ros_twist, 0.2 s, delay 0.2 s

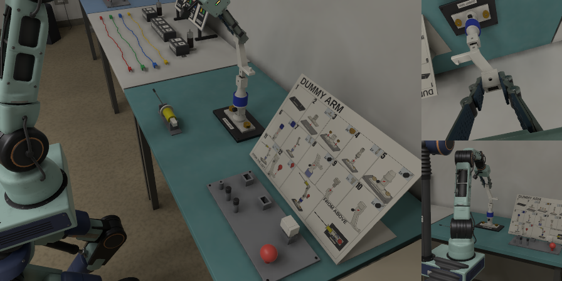R 687 162 324, 63 0 -78, -1 100 0, 32. Base. Camera 203 -707 716, 32 70 -64, 91 -41 0

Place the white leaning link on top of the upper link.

twist: {linear: {x: 0.000, y: -0.002, z: -0.003}, angular: {x: 0.00, y: 0.00, z: 0.00}}
gripper: {position: 0.023}
cmd_vel: {linear: {x: 0.000, y: 0.000}, angular: {z: 0.00}}
